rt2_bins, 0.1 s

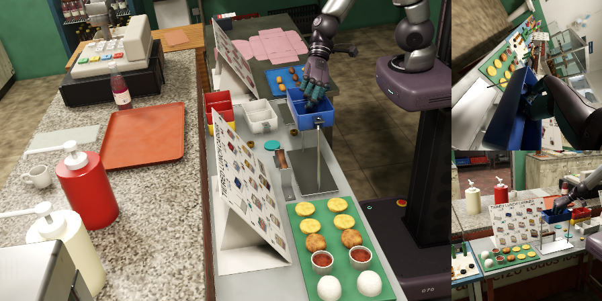R 438 178 251, 42 8 -90, 6 99 12, 0, tips 15 39 124, 25 50 126, 7 51 125, -10 43 56, -22 42 51. Base. Camera 688 1254 872, 1 -83 -56, -99 7 -13

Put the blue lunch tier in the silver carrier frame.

0 128 128 128 128 128 127 254 128 128 128 128 128 128 128 128 128 128 128 128 128 128 128 128 128 128
